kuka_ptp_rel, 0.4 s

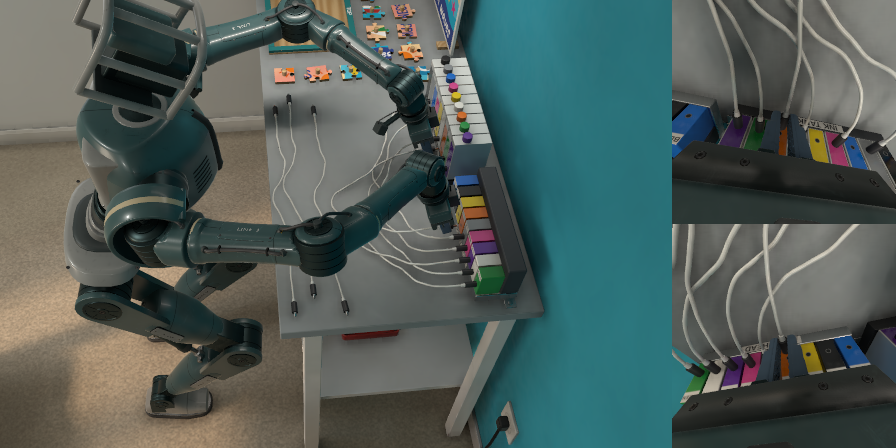R joints 103 20 -111 69 -87 66 -131, 634 -122 53, 34 0 -94, -1 100 0, 11. L joints 98 18 -101 68 84 -72 52, 635 100 53, 35 0 -94, -1 100 0, 11. Torso joints 262. Base. Camera 260 -1014 1348, 9 57 -81, 99 -11 3

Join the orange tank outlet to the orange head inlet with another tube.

R: PTP_REL {A1 -0.93, A2 -1.49, A3 0.57, A4 -3.98, A5 0.48, A6 -0.06, A7 -2.37}
R: GRIP(0.2)
L: PTP_REL {A1 -0.63, A2 -1.47, A3 0.54, A4 -3.93, A5 0.29, A6 0.23, A7 -2.46}
L: GRIP(0.5)
